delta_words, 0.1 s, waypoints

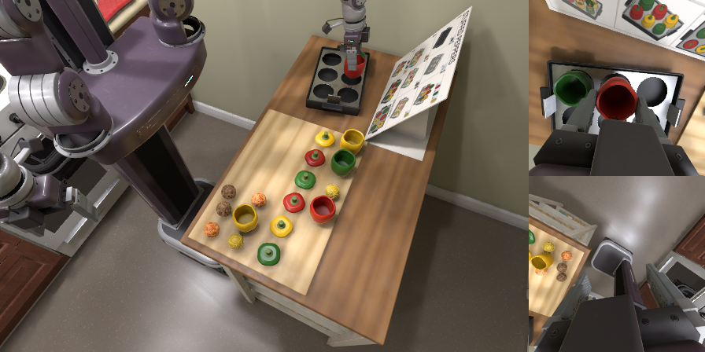R -417 529 218, 0 100 -1, -97 0 -26, 94. L 275 732 881, 19 98 -8, -36 -1 -93, 64. Base. Camera 846, -5 86 50, 100 6 0

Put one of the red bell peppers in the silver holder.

R right 0 ccw 1 L down 43 close 3 B500499500
